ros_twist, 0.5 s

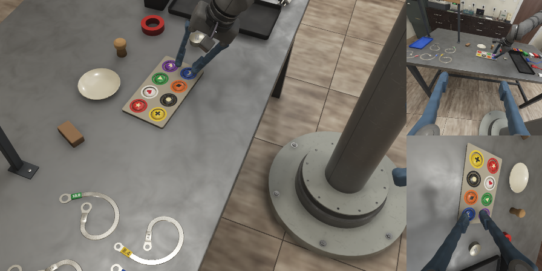R 479 -310 45, 29 -31 -91, 62 -66 42, 26. L 430 184 232, 41 -79 -46, -88 -47 1, 124. Camera 920 271 776, -37 -44 -82, -77 63 1

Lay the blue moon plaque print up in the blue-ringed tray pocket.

right_twist: {linear: {x: -0.037, y: 0.066, z: 0.095}, angular: {x: 0.00, y: 0.00, z: 0.66}}
right_gripper: {position: 0.080}
left_twist: {linear: {x: 0.000, y: 0.000, z: 0.000}, angular: {x: 0.00, y: 0.00, z: 0.00}}
left_gripper: {position: 0.124}
